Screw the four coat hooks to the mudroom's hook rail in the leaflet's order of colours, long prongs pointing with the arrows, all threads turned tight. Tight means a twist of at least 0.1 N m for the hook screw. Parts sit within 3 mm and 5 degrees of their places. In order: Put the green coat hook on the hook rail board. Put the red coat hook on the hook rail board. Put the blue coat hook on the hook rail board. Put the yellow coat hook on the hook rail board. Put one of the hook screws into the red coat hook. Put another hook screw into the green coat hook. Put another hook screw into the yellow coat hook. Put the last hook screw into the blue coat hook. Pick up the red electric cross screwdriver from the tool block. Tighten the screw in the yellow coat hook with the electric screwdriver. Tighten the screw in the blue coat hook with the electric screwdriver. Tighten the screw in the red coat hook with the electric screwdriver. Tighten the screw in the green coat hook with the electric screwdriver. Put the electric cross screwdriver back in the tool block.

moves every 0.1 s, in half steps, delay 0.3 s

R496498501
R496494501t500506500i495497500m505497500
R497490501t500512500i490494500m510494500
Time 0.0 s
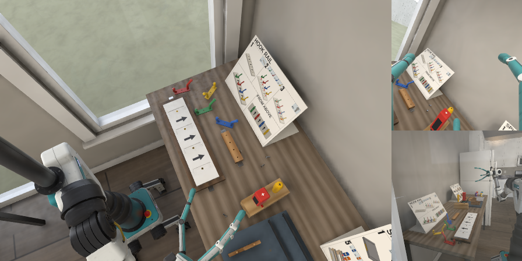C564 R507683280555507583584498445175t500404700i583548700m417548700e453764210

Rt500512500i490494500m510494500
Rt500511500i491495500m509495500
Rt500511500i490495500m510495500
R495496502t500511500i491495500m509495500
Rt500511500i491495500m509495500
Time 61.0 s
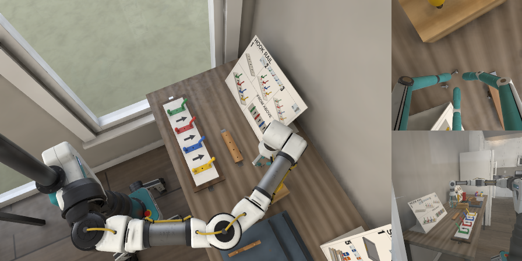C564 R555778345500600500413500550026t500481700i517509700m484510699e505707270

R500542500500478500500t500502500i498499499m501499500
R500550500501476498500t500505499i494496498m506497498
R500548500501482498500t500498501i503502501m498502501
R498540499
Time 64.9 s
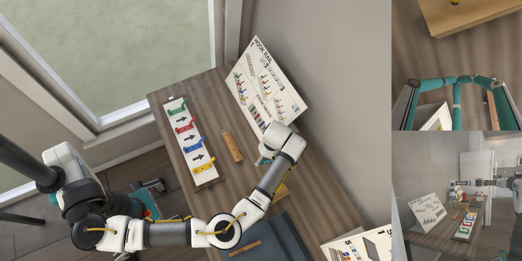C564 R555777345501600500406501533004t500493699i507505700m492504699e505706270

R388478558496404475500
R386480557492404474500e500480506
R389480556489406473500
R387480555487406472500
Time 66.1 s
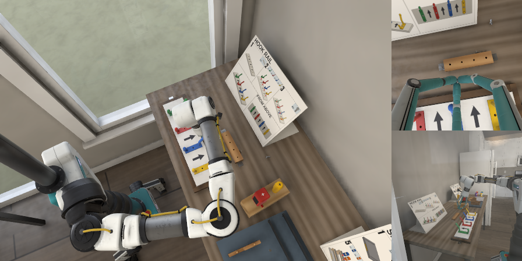C564 R503762374538592515480523405004t500493699i507505700m493505700e504693279

R389492554459420460500
R394502551459424460500
R413530541467440469500
R438554531475458476500
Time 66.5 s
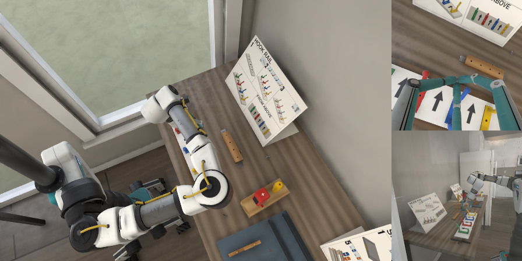C564 R484759384550585520535501406004t500493699i507505700m493505700e499684298

R464570517486476486500
R480572508492486493500
R490568503
R496562501
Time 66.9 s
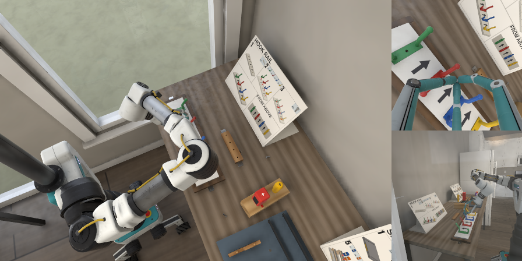C564 R469762392558578523565472429004t500493699i507505700m493505700e489680317

R497552501
R496540499
R497524501
hold
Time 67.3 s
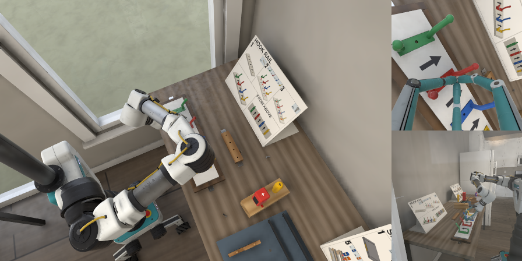C564 R467775393559577524568468434004t500493699i507505700m493505700e488686323

hold
hold
R498506499
R497512501501500498500
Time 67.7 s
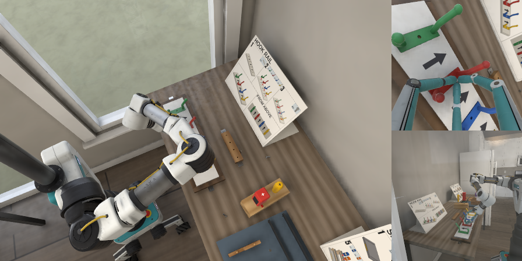C564 R467781393559577524568468434004t500493699i507505700m493505700e488690324

R499516502
R497512501
R497508501
R496506499501500498500
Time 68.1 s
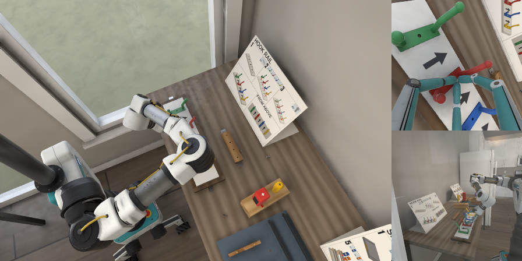C564 R467782393560577524568468434004t500493699i507505700m493505700e488690324

R494506498505500487500
R491506497509500476500
R484508496513500464500
R484508496516500461500
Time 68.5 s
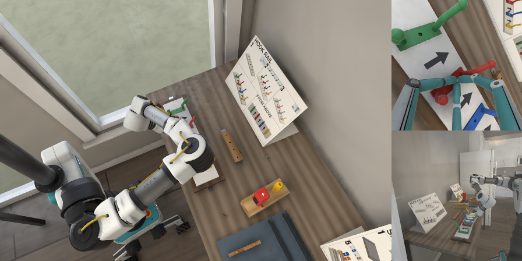C564 R467784393560576524568467434004t500493699i507505700m493505700e487692325

R486510497517500459500
R488508498515500463500
R490506499509500474500
hold
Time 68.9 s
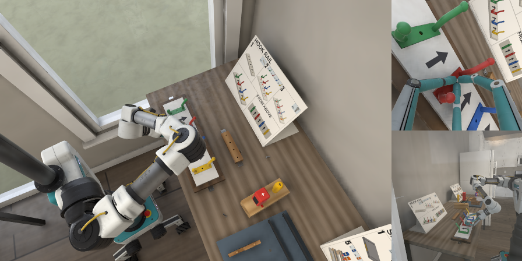C564 R466785393574560530560460431003t500493699i507505700m493505700e480693334

hold
hold
hold
hold
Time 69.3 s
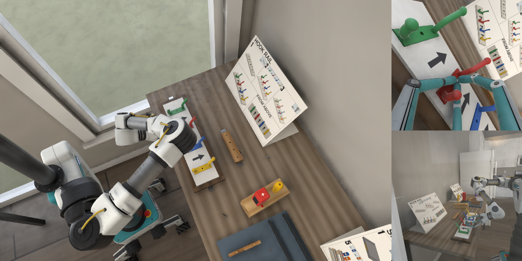C564 R466785393582547533554455429003t500493699i507505700m493505700e473697342

hold
R500500500
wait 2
Rt500502499i496497498m501499499
R498498499t500500501i499500500m499500500
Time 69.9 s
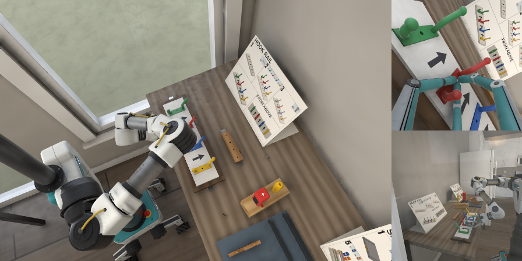C564 R466785393582547533554455429003t500493699i507505700m493505699e473697342

Rt500499500i501500500
Rt500498500i501501500m498501500
Rt500497499i502501499m498501500
Rt500496500i502501500m497502500
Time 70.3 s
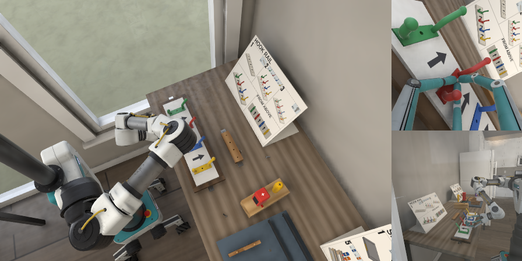C564 R466785393582547533554455429005t500493700i508506701m493505699e473697342

Rt500489500i507503499m491504500
Rt500487501i506503500m489505501
Rt500487501m490504500
Rt500488502i501500500m493502501
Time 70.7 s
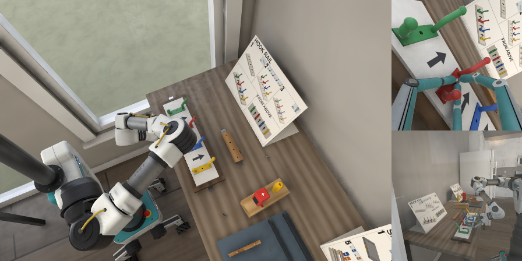C564 R466785393582547533554455429010t500491699i511507700m491507699e473697342

R497500501499500504500
R499496502492498510500t500489503m495500501
R501488503482494521500
R503480503470490536500t500490503m497499501
